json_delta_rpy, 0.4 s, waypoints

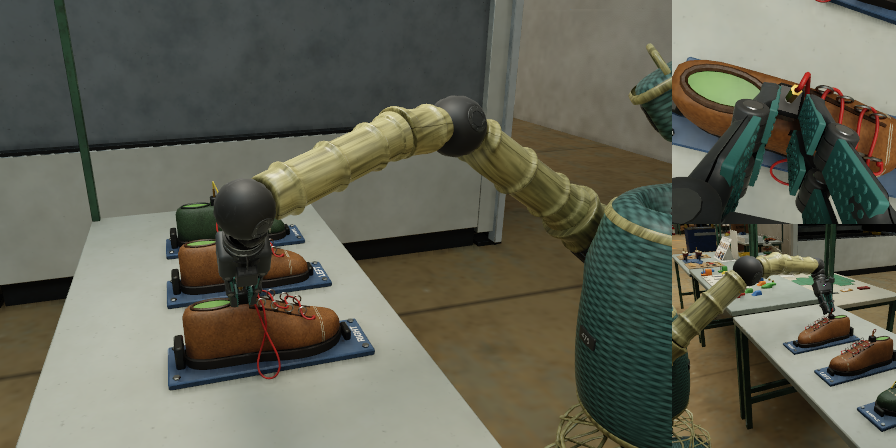R 878 75 980, 13 -56 -82, -98 -21 -1, 18. Camera 767 969 1426, -6 -94 -35, -100 7 -1

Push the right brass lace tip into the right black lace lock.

{"arm": {"position": {"x": 1.7, "y": -3.7, "z": 20.0}, "rotation": {"roll": 23.8, "pitch": 4.9, "yaw": 1.6}}}
